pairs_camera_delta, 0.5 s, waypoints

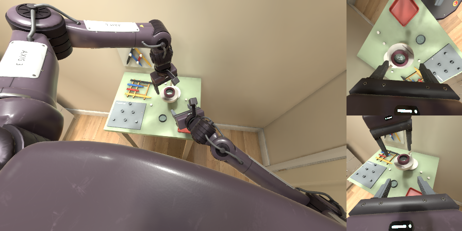R 36 -28 653, -30 -40 87, 93 -33 17, 72. L -37 -141 717, 4 39 92, -85 49 -17, 85. Camera 757, 0 -47 -88

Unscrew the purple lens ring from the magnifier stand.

R: position x=+0 y=+0 z=+0 | L: position x=+17 y=-9 z=+9 rotation rx=-4.5 ry=+2.9 rz=+11.4
